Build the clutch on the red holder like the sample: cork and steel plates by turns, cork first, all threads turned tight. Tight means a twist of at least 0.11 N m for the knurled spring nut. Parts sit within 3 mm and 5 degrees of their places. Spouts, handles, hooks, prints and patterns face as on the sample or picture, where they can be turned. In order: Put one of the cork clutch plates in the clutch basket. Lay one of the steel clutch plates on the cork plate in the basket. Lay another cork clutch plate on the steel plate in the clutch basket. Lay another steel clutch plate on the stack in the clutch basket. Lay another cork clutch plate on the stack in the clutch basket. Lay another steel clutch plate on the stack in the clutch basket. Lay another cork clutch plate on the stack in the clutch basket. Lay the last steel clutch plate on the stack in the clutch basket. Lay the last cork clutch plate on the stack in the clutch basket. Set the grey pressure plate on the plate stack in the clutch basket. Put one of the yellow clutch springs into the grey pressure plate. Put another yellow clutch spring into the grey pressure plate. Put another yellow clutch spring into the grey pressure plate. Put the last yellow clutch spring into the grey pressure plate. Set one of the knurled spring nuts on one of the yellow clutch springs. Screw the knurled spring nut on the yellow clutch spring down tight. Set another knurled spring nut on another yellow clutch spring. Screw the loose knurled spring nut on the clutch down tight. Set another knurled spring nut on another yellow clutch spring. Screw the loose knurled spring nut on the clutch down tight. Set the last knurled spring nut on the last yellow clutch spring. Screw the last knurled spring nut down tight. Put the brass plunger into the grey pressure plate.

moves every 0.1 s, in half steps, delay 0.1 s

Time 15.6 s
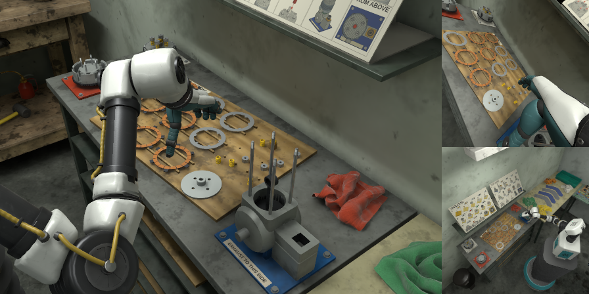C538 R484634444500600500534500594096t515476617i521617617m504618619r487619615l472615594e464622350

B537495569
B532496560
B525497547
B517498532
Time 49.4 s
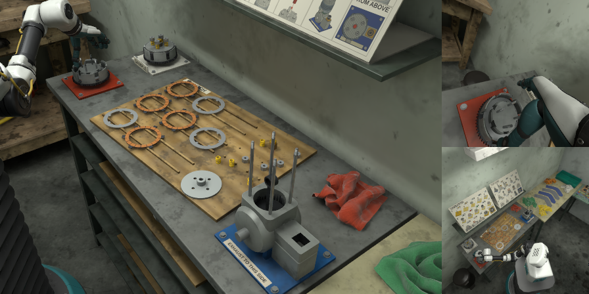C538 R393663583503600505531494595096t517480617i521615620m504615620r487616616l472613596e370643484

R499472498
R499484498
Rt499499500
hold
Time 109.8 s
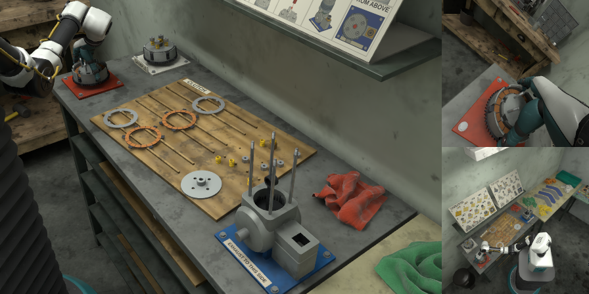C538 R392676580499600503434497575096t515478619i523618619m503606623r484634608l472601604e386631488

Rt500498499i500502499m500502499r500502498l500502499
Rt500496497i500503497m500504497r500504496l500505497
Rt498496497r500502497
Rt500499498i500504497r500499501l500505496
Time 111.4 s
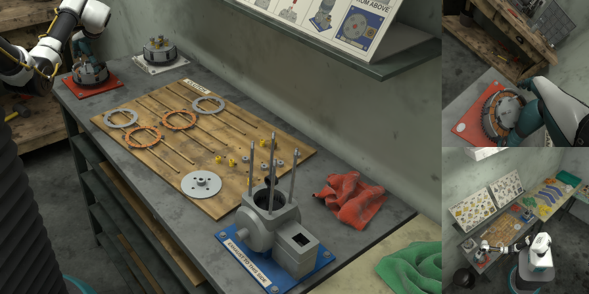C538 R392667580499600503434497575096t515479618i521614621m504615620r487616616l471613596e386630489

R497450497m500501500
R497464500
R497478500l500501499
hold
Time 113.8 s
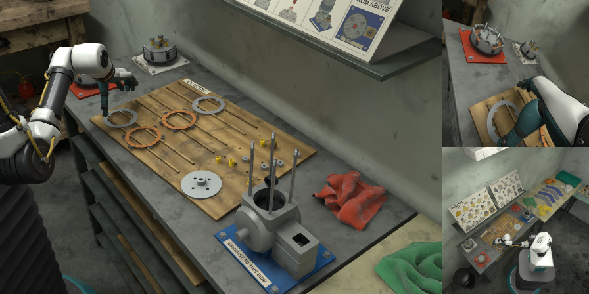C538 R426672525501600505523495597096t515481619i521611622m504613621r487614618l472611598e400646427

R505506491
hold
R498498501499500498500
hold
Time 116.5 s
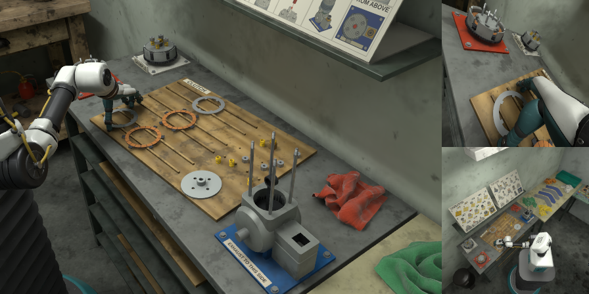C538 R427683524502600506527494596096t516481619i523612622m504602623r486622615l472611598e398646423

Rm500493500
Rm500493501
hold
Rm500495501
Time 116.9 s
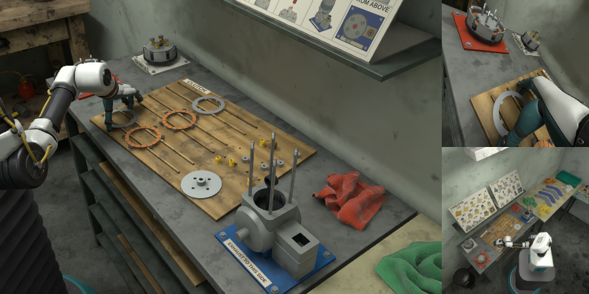C538 R427683525502600506527494596096t516481619i522611622m504593624r486625614l472611598e398646423

Rm499494501
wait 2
Rt499501501
hold
Rm500496500
R498498501
R498492501
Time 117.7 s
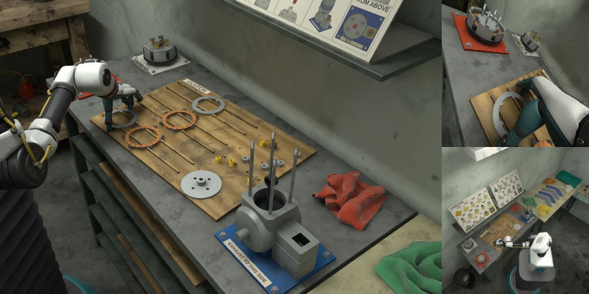C538 R427683525502600506527494596096t515480619i522611622m503592625r486625614l472611598e398646423

R498482501
R498468501
R498456501
R497458500
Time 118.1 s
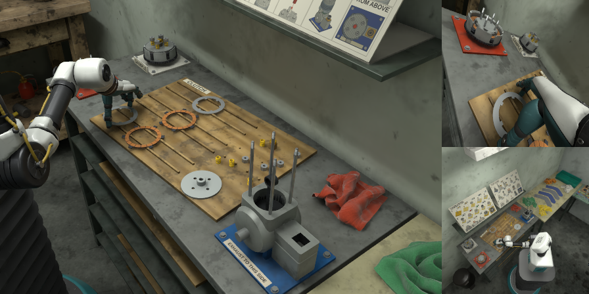C538 R428679524502600506527494596096t515480619i522611622m503591625r486625614l472611598e398646423

R498468501t499501500
R497482503
hold
R498496501
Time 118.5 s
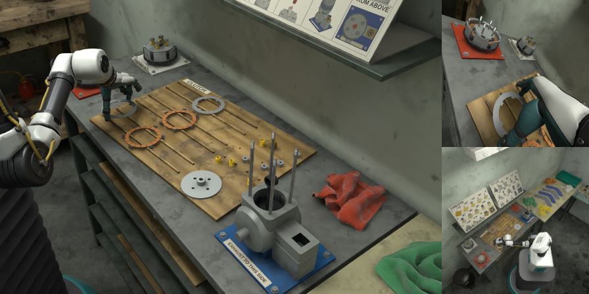C538 R427674524502600506527494596096t515480619i522611622m503591625r486625614l472611598e400646424

hold
R497496503500498500500
R487486519498492501500
R475474536496484501500
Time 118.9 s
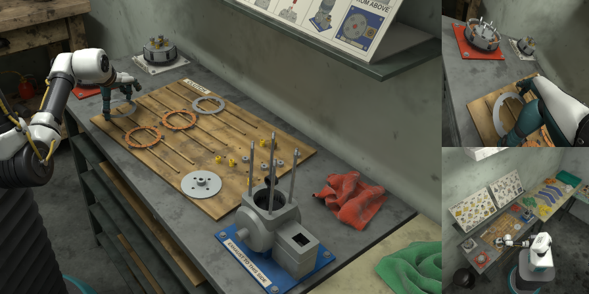C538 R427674525502600506526494596096t515480619i522611622m503591625r486625614l472611598e400646424

R463462556493474501500
R455456568493466501500
R451450576493462501500
R451450576496462501500
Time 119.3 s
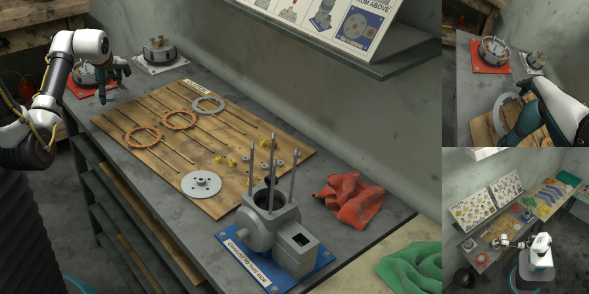C538 R420666536500600501506499600096t515480619i522611622m503591625r486625614l472611598e397647439

R450458575497462500500
R450472572500464500500
R449484573500462500500
R450492572500462500500
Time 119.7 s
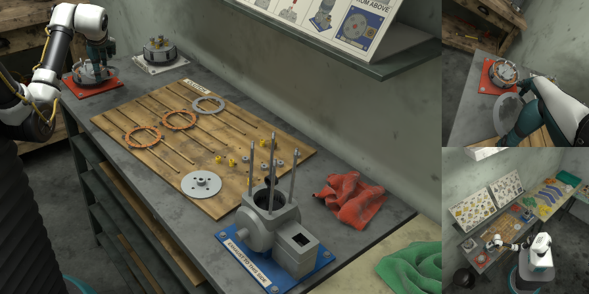C538 R410659552500600500479500598096t515480619i522611622m503591625r486625614l472611598e391644461

R450496572503462500500
R450496572504464502500
R452496571506464501500
R452496571508464501500
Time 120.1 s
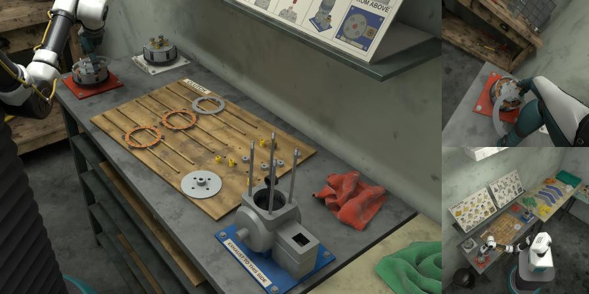C538 R400659567499600500454499589096t515480619i522611622m503591625r486625614l472611598e387638476

R451500566511464501500
R457506558510468502500
R472528538507480502500
R489548515
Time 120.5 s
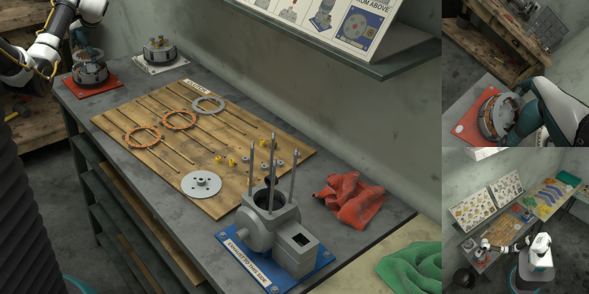C538 R391661581498600506434494575096t515480619i523611622m503591625r486625614l472611598e386630488

R496548498
R499534496
R497514497
R499502498502500499500
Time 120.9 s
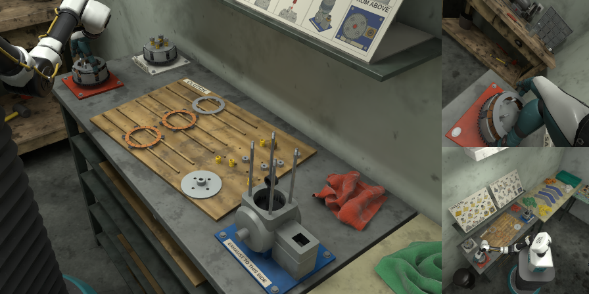C538 R390670582497600507433493574096t515480619i523612622m503591625r486625614l472611598e386630488

R497496500
hold
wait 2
R497494497
hold
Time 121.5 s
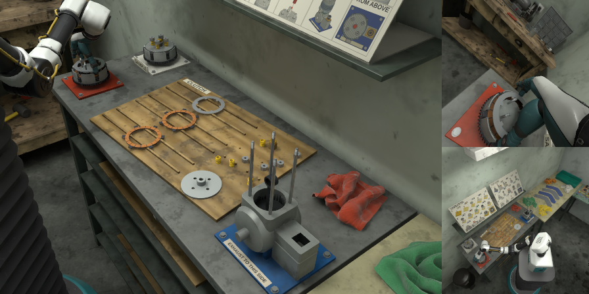C538 R390670582497600507433493574096t515480619i523612622m503591625r486625614l472611598e386631488

R497494497
hold
hold
hold
R497502497
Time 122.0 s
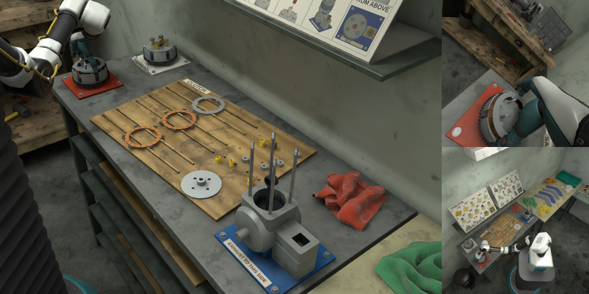C538 R390670582497600507433493574096t515480619i523612622m503591625r486625614l472611598e385631488

R496506495
R497510497
R496508498
R497508500
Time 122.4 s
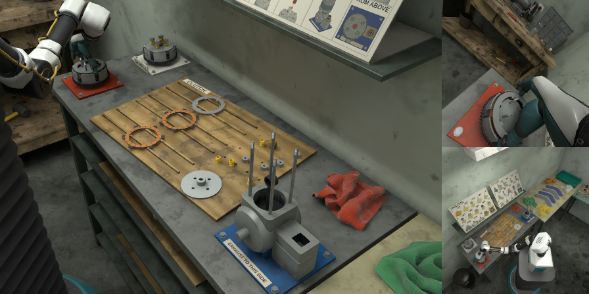C538 R390671581497600507433493574096t515480619i523612622m503591625r486625614l472611598e385631487

R496506498
R497504497
hold
hold
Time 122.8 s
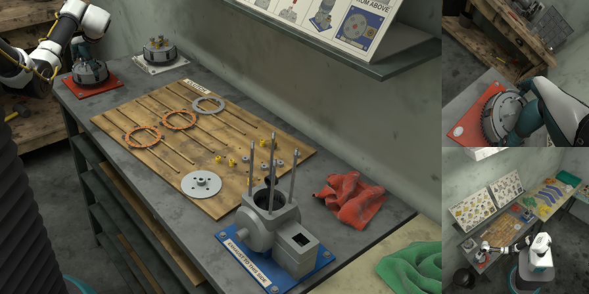C538 R390673581498600507433493574096t514480619i523612622m503591625r486625614l472611598e385631487

hold
Ri500503499m500498500
Rt500501500i500501500m500499500
Rt500499499m500501500r500501499l500501499
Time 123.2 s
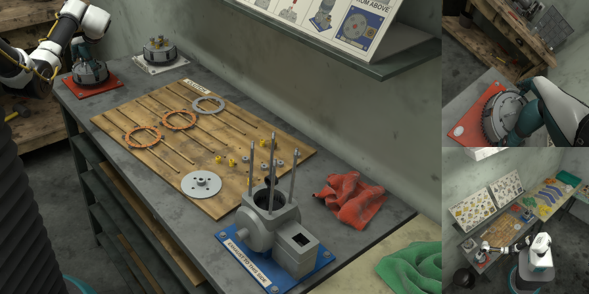C538 R390673581498600507433493574096t514480619i523612622m503591625r486625614l472611598e385631487

Rt500496498i500502499m500503500r500503497l500503497
Rt500494497i500505497m500505500r500505495l500505496
Rt505491494i499508495m501523496r501500498l500504497
R497496500t500493495i499505497m502525495r501492504
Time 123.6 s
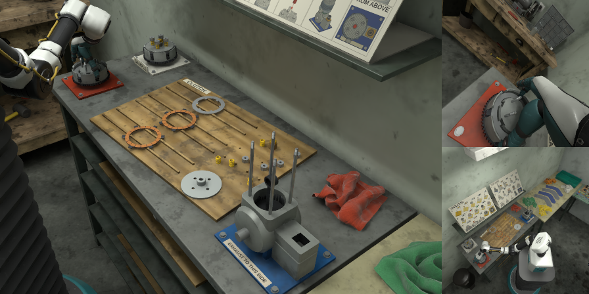C538 R390673581497600507433493574096t514477617i523614621m502593625r486628611l472611597e385631487

Rt500500499m502522493r501490506
Rt499506504i500503498m501507497r501491505l500499501
Rt500507505m500500499
Rt500505503m500497501
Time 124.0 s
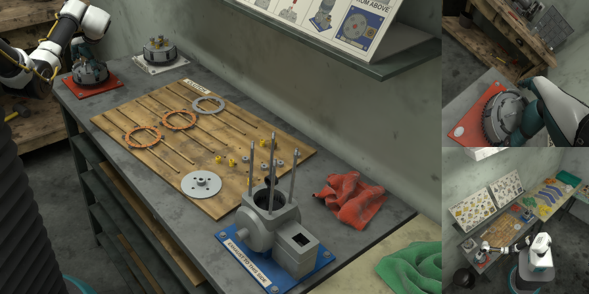C538 R390673581497600507433493574096t515474616i521615620m504618619r487618616l472614595e385631487

Rt500504501r500499500
R497494500r500499500
R497482500t500503500
R496466498t502502500
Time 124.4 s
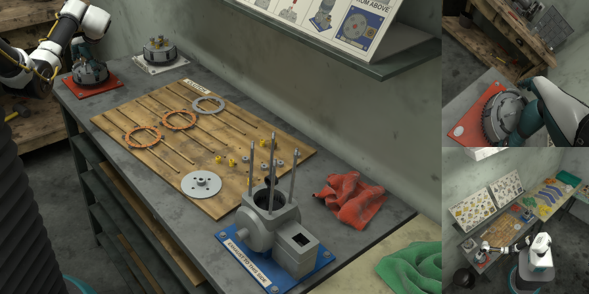C538 R390672581497600507433493574096t514479617i521614620m504616620r487616616l472613596e385631487

R496444498t503501500
R499434498t501499500
R499442498
R499460498
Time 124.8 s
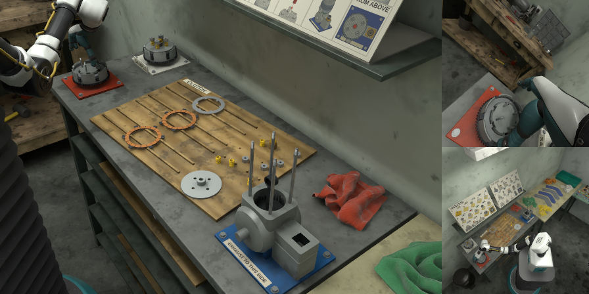C538 R390662581498600508433493574096t516479617i521614620m504616620r487616616l472613596e385630488

R499478498500498500500
hold
hold
Rt501500500
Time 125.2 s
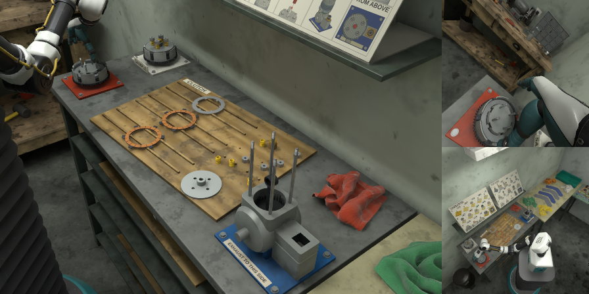C538 R390659581497600507432493573096t516479617i521614620m504616620r487616616l472613596e385629489

R499498496t500499500i500502497m500502499r500502499l500502499
R512498477499494498500t499498499
R529498453496486498500
R547496428493478498500
R560496412492472496500
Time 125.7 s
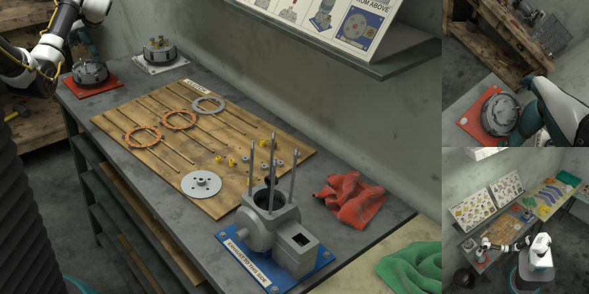C538 R394659575498600505428495569096t515477616i521616618m504618619r487618615l472613596e388631487

R564498404492470496500
R564498404495470497500
R564500401496470498500
R564504401497470500500
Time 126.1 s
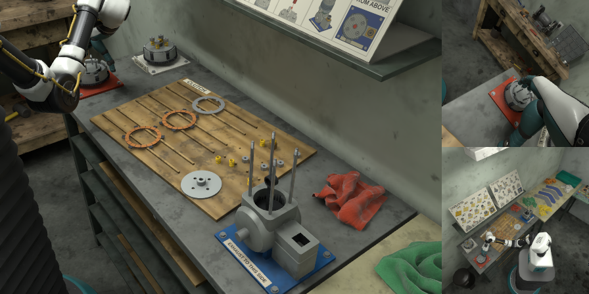C538 R410659553500600501413499550096t515477616i521616617m504618619r487618615l472613596e407636473

R564512401497470500500
R565520403498470501500
R564524404500470500500
R564524404500470500500
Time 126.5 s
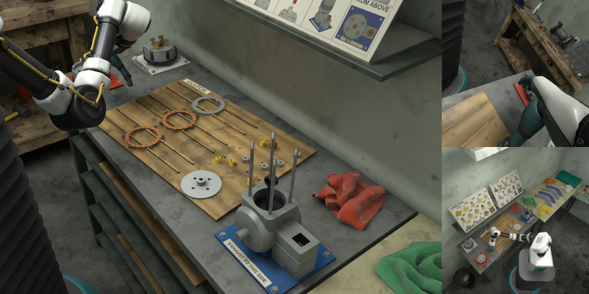C538 R422662535500600500406500533096t515477616i521616617m504618619r487618615l472613596e421635460

R562524405498470501500
R563526407500472503500
R563526407498472504500
R562524408499472506500
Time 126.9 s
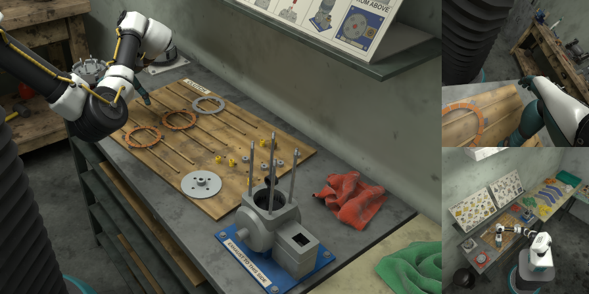C538 R435668516499600501401499512096t515477616i521616617m504618619r487618615l472613596e438628442

R557522418499474506500
R547518431499478506500
R530512452500484503500
R519506469498490501500
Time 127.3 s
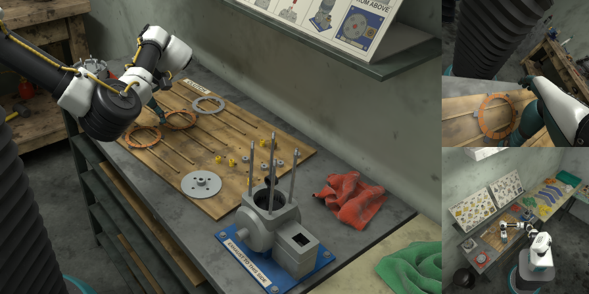C538 R446673500495600500400495495096t515477616i521616617m504618619r487618615l472614596e448617431

R509502485
hold
R498496501500500500500
hold
R498500501
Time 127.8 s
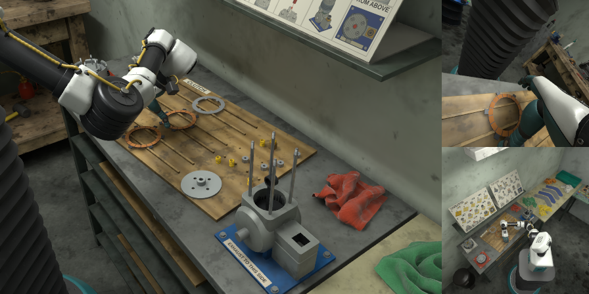C538 R448674497494600499401494492096t515477616i521616617m504618619r487618615l472614596e449615429

R498516501
R497530503
R497536503
R498532501
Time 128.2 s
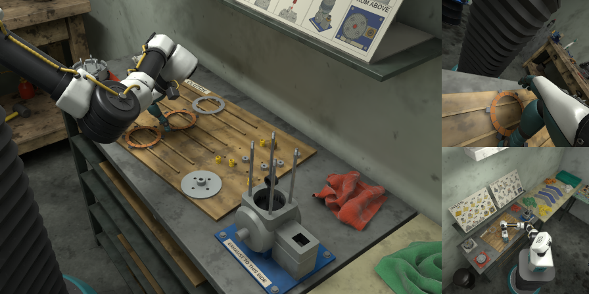C538 R448679497494600500401494492096t515477616i521616617m504618619r487618615l472614596e446619431

R497524500
R497514500
R498506501
hold
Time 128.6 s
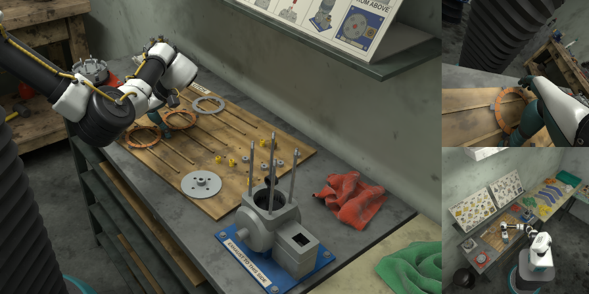C538 R448683497494600499401494492096t515477616i521616617m504618619r487618615l472614596e444622432

hold
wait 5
Ri502506497m500494502r499500501
Rm499492502
Rm499492502r499501501
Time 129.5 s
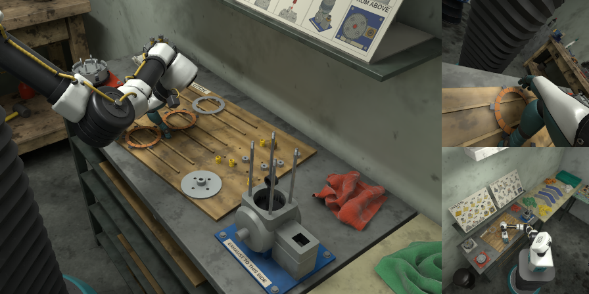C538 R448683497494600499401494492096t515477616i522619616m504615620r487618616l472614596e444622433

Ri501503499m499492502r499502500
R498498501m500492501r499503499
Ri500502499m500492501r499503499
Ri500503498m501492501r500503499
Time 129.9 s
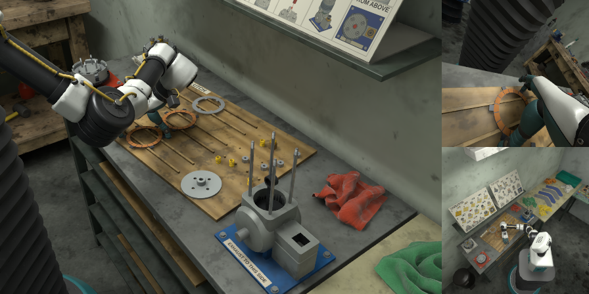C538 R448683497494600499401494492096t515477616i524624614m503607622r486620616l472614596e443622433

Rm501492501
Rm501492501r500503499
hold
Ri500501500
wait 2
R499492498
R497482500
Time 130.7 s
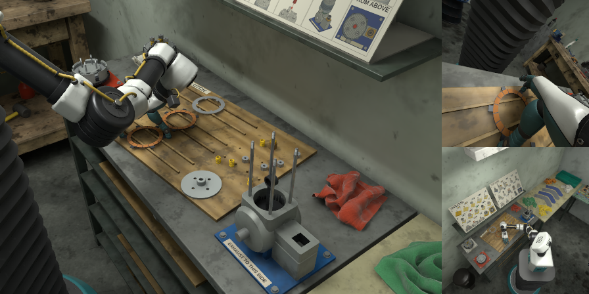C538 R448683497494600499401494492096t516476616i524628612m504605622r486625614l472614596e443622433

R497470500
R497462500i501503498
R499464498m500498500
R497470500
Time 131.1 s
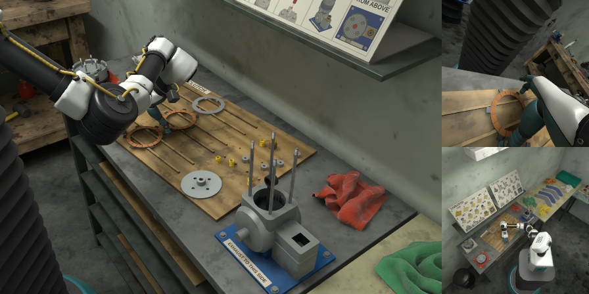C538 R448678497494600500401494492096t515477616i524628612m504598623r486625614l472614596e446619431

R497482500i500501499
Ri500501499
Ri500502498
hold
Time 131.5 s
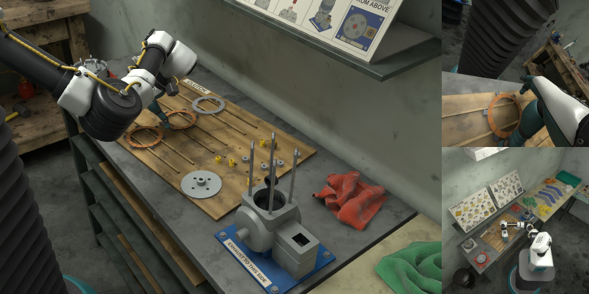C538 R448675497494600499401494492096t515477616i524629611m504597623r486625614l472614596e448616430

Rt500502501i497486507m500519497r502492502l500499500
Rt500500501i497490506m500521496r502496500l500501499
hold
Ri499497501r500499499
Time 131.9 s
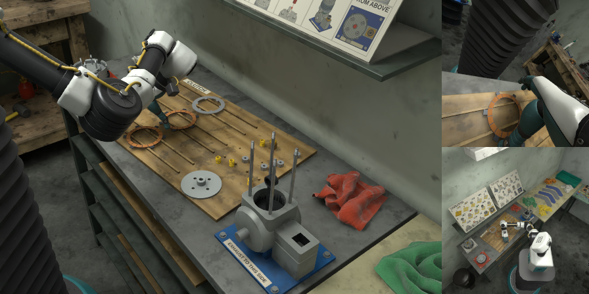C538 R448675497494600499401494492096t515477617i522619617m504614620r487620615l472612597e448616430

hold
hold
R503494500502500496500
R506490501502502493500
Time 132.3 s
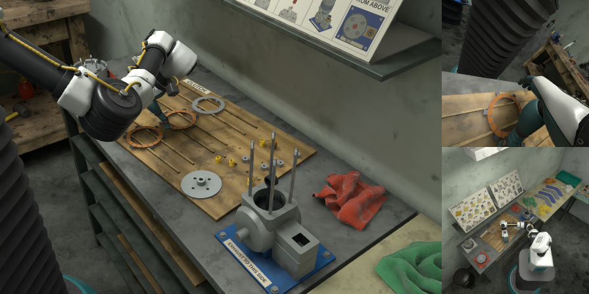C538 R448675497494600500401494492096t515477617i521617618m504618619r487618615l472613596e448616430

R506490501501502494500
hold
hold
hold
R497514500500498500500
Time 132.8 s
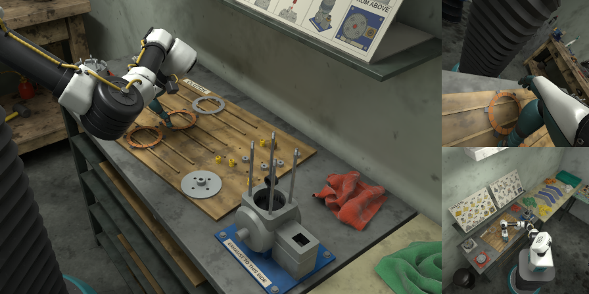C538 R450674497497600500400497493096t515477617i521617618m504618619r487618615l472613596e449615429

R497532500
R497538500
R498532501
R498524501
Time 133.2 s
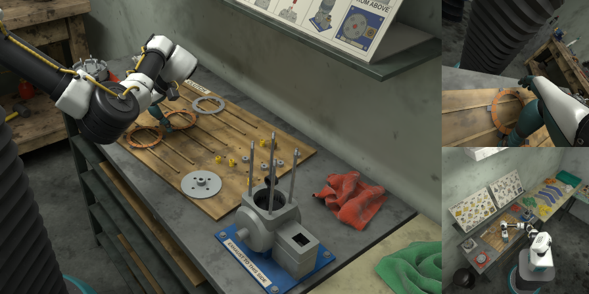C538 R450679497497600500400497492096t515477617i521617618m504618619r487618615l472613596e446619431

R497516500
hold
hold
hold
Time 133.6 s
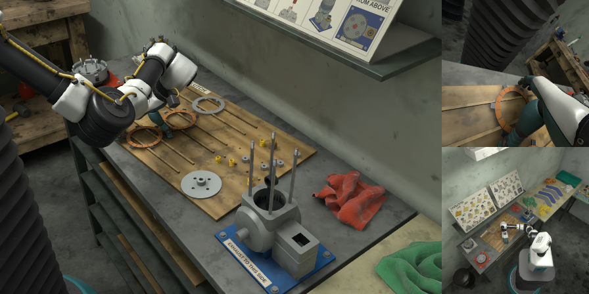C538 R449684497497600500400497492096t515477617i521617618m504618619r487618615l472613596e444622432

R498498501t500506503i500494504m500495503r500495503l500496503
hold
Ri500494503m500495503r500495503
Rt500503501m500496502r500496503
Rl499501499
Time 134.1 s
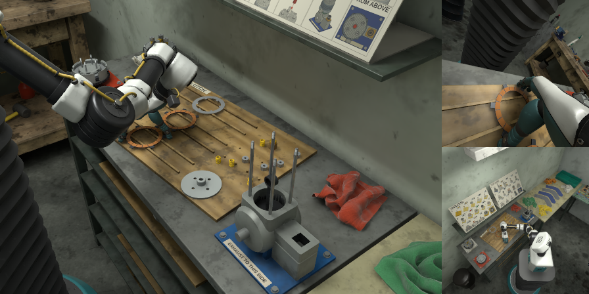C538 R450684497497600500400497492096t515480619i521611622m504613622r487614617l473607600e444622432

Rt500504501i500498501m500499500r500493503l499498501
Rt500511503i500495502m500498500l499497502
Rt500516505i500492503m500496501r500496502
R497498500t500517504i500492502m500494501
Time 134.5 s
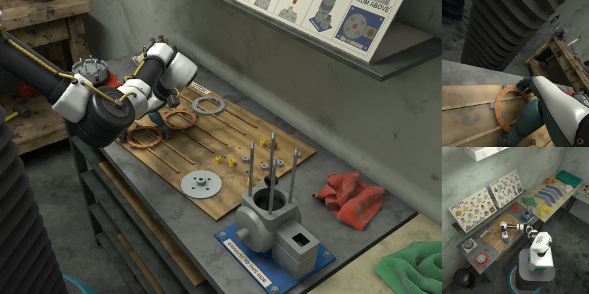C538 R450683497498600500400498492096t515483620i521607623m504613622r487607621l472603603e444622432

Rt500515504m500492502r500498501
Rt500514504i500495502m500491503r500495500l500499501
R496500498498500501500t499509503i500497502m500492503
Rt499507502i500499501r500499500
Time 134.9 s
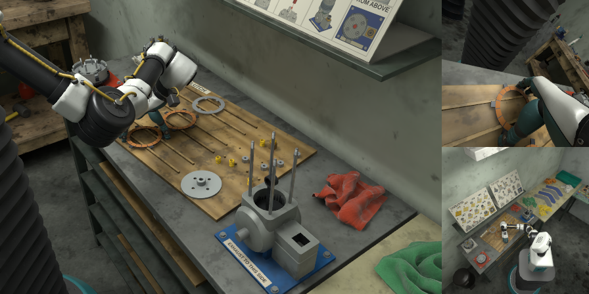C538 R450683497498600500400498491096t515485621i521603624m504613622r487605621l472602604e444622432

Rt500506502i500501500m501494502r500498501
Ri501504498r499508498
Ri502503499r498508498
Ri503503499
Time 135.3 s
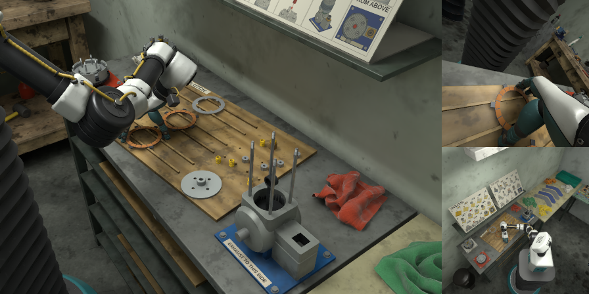C538 R450683497498600500400498491096t515485622i522605624m504614623r487607621l472601604e444622432

Ri502503499m500492502r499507497
Ri500503499r499507497
Ri500503498r500507497
Ri500503498m500493501r500507496
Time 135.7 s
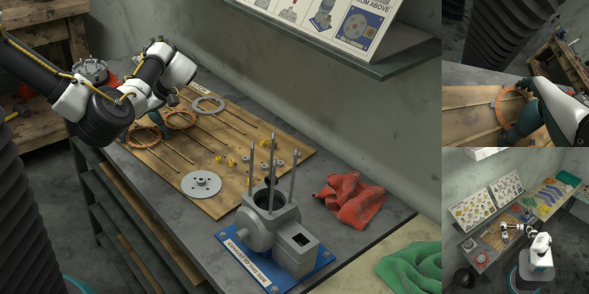C538 R450683497498600500400498491096t515484621i523610622m504613623r485618617l472601604e444622432

Ri500503498r500507496
hold
hold
hold
R498494501i501507496r499506496
